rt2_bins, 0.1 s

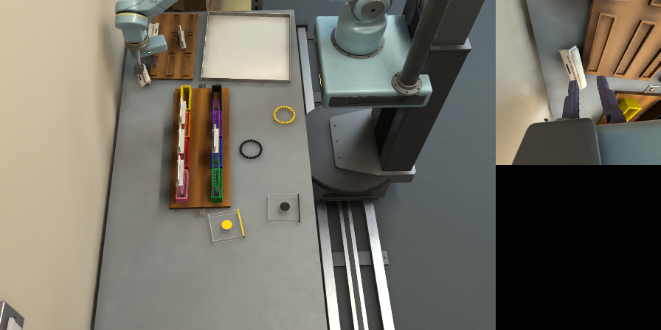R 716 118 57, 0 0 -100, -95 -31 0, 25. Base. Camera 440 1237 1281, -2 -53 -85, -100 3 0

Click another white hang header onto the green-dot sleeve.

0 128 128 128 128 128 128 165 128 128 128
